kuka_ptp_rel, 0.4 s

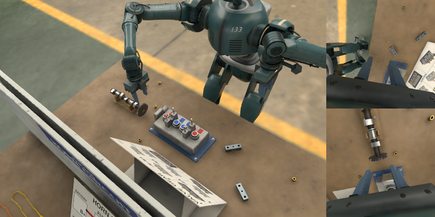R joints 111 32 -114 83 -71 80 -45, 530 -178 147, 0 1 -100, -100 0 0, 47. L joints 135 70 -98 114 -61 113 -41, 330 319 315, 1 -1 -100, 100 0 1, 40. Torso joints 331. Base. Camera 1056 628 1141, -41 -51 -76, -66 73 -14

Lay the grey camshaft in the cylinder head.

R: PTP_REL {A1 -2.31, A2 9.72, A3 -1.14, A4 -2.28, A5 -3.09, A6 0.20, A7 -11.64}
